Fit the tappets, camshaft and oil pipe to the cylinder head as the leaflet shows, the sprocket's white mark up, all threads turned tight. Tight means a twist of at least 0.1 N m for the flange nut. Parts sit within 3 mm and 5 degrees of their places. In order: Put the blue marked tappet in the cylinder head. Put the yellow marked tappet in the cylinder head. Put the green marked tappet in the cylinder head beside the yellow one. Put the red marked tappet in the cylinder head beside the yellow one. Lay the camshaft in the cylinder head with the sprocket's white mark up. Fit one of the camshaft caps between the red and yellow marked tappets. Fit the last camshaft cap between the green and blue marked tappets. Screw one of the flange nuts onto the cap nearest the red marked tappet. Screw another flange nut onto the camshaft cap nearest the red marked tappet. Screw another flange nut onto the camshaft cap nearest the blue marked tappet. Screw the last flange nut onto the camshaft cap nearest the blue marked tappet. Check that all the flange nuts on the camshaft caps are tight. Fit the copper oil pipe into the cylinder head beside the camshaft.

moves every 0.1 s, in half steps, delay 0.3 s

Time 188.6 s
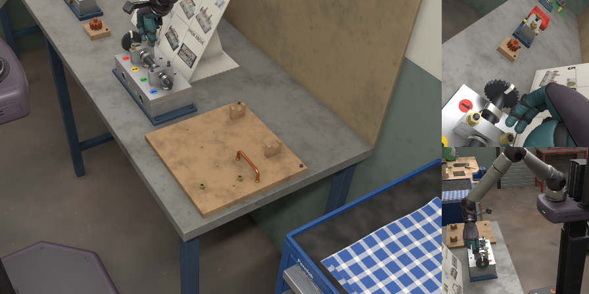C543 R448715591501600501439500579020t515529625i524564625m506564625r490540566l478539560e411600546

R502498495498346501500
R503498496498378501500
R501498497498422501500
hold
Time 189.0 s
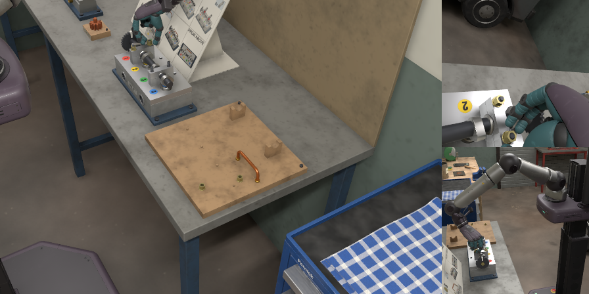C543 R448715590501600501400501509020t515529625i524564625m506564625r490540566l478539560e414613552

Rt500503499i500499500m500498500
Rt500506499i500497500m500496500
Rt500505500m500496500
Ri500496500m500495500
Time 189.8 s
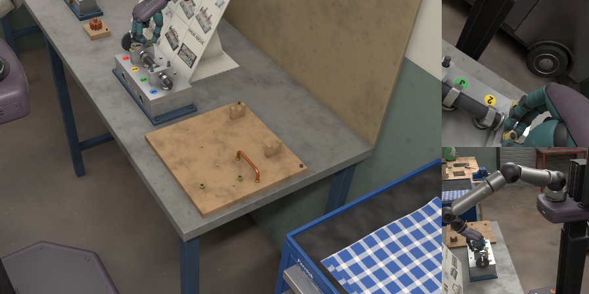C543 R448715590500600500410500455011t515534624i524561625m506559625r490540566l478539560e412621557

Rt500502499i500501500m500499499
Rt501508498i499498499m500495498r500500499l501500499
R501498497500502500500t501510497i499497498m500494498r500500497l501500497
R500498496500532500500t501508498
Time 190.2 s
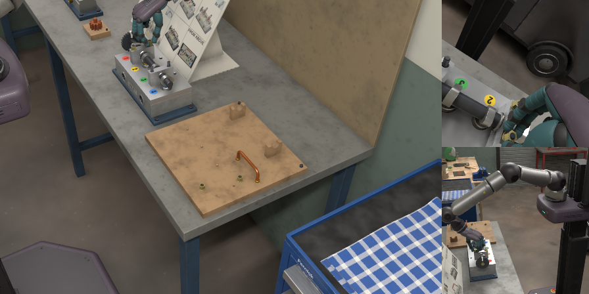C543 R448715590500600500410500456009t515533624i524556625m506558625r490540566l478539560e412621557

R498498496500576500500t500509498i499496499r500500497l501500497e522472473
R498498496500618500500t501510497i499495499m499494498r500500497
R498498496500642500500t501511497r500500497l501500498
R498498496500652500500t501511496m500494497r500500497l500500498
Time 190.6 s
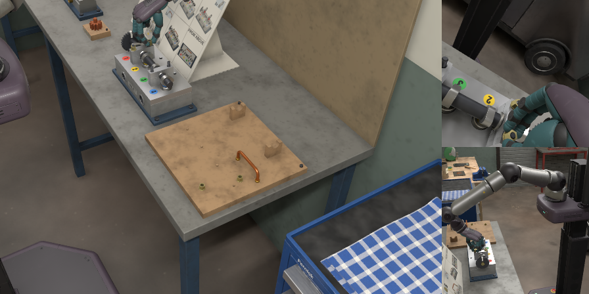C543 R448715590500600500409500458006t515535624i524557625m507556625r490540563l479539557e412621557

R499498498500654500500t502513496i499495498m500494497r500500497l500500498
R499498498500656500500t502515495i499494498m500494497l500500498
R501498497503656501500t502516494i499494497m500493496r499501498l500501498
R499498498502656499500
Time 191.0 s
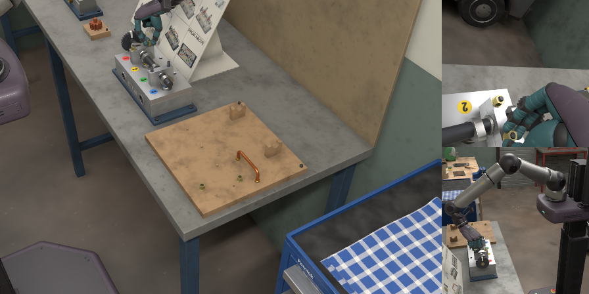C543 R448715590500600500405501532005t515535624i524556625m506555625r491540559l479539554e415612551

R499498498502656499500m499493497l500501499
R499496498500654500500r500502499l500501499
R499496498500652500500
R500496496500648500500
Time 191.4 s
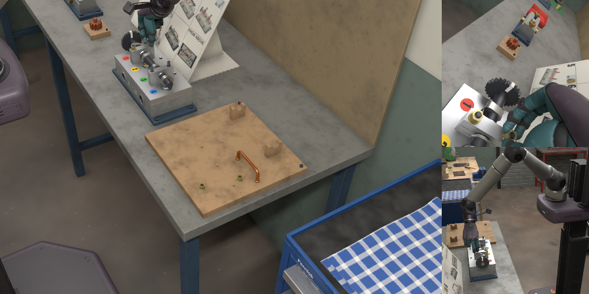C543 R448715590500600500459500591005t516535624i524555624m507555625r490540557l479540552e410599546

R498498496500644500500
R497498495500644500500t501517494m500496497r500501499l500501500
R498498496500648500500
R498498496500650500500
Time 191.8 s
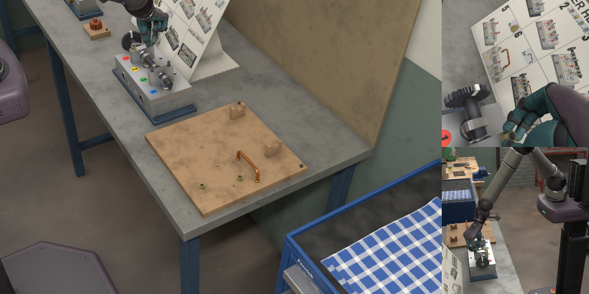C543 R448715590500600500537500593004t516535624i524555624m506553625r490542556l478541551e400590543

R499496498499654498500e359564570
R499496498499654498500
R499496498499654498500
R499496498499654498500
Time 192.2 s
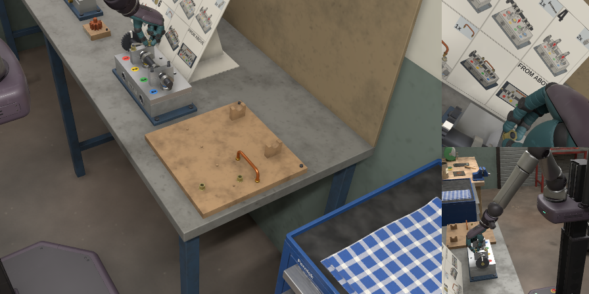C543 R448716590499600500591501541004t516536624i524556624m506554624r490543556l478542551e380592552

R499496498499656498500
R501496497499656498500
R501496497497656499500
R501496497497654499500
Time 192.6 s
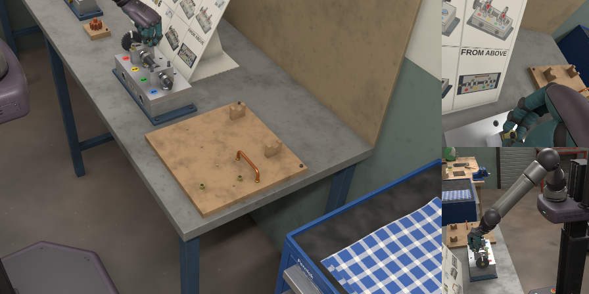C543 R448716590499600501592501461004t516536624i524556624m506554624r490543556l478542551e367602561

R501498497498654501500
R501496497498634501500t500509497i499497499m500497499
R500496496498596501500t500501500i500499500m500499500
R500496496498554501500t500498500i500502500m500502500
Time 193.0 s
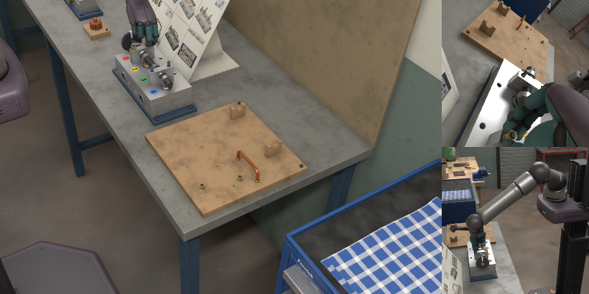C543 R448716590500600501534501406004t515536624i524555624m506554624r490543556l478542551e374616567

Rt501497500i500504500m500504500
Rt501496500i500506500m500508500r500499502l500499501
R502500499t501496500i500506501r500499504l501498503
Rt501497500m500505501l501498506
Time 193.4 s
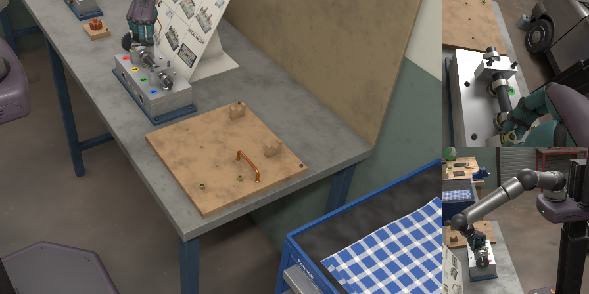C543 R448715589500600500483500401009t514532624i524557624m506555625r490543556l478542551e388624568

Rt501500500r500499506l500500504
Rt500501500i500501500m501501500r500500504l500500502
Rr499501503l500500502
R499498498500496500500r500500502
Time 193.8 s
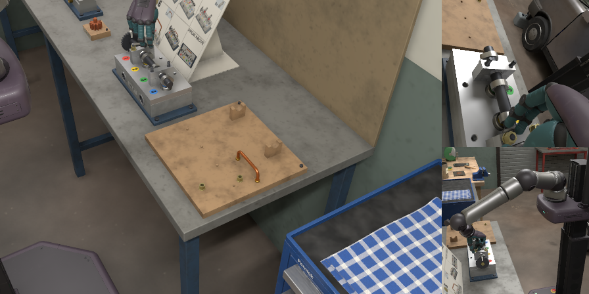C543 R448715590500600500481500402020t515528624i524563625m506563625r490542560l479540555e389625568

R499498498502460499500m500501500l500500502
R499498498502414499500
R498498496500374500500r500499501
R498496496500352500500l501499501
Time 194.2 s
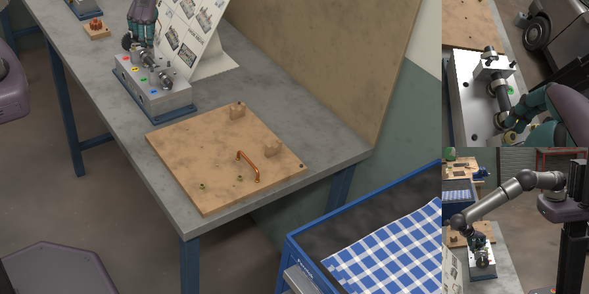C543 R448715590500600500483500402019t515529624i524564625m507564625r490541564l478540558e389625568

R498496496497344499500r500499501
R498496496497340499500
R498496496499340498500
R496496497499340498500
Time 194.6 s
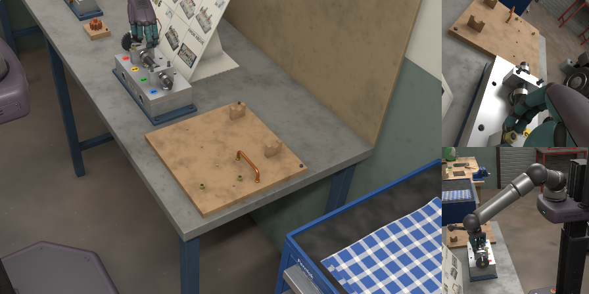C543 R448716590500600501533501405020t515529624i524564625m506564625r490540565l478540559e377618568

R496498497499340498500
R495498498499340498500
R495498498500340500500
R494498496502340499500e638428427
